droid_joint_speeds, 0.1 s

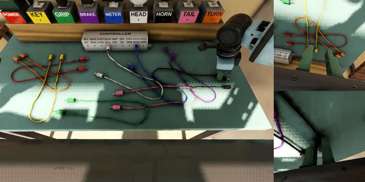R joints 114 49 -98 92 78 -95 157, 524 -354 15, -11 -30 -95, 93 -37 1, 11. L joints 117 84 -69 125 89 -91 40, 436 403 200, 31 -1 -95, 1 100 0, 27. Torso joints 373. Base. Head 0 60. Camera 192 0 458, 50 0 -87, 0 -100 0

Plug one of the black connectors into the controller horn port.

[0.14, 0.09, 0.11, 0.11, 0.11, -0.15, -0.19, 1.00, 0.00, 0.01, 0.00, 0.01, 0.00, 0.00, 0.00, 0.75, 0.000, 0.000, 0.000, 0.00, 0.00, 0.00]
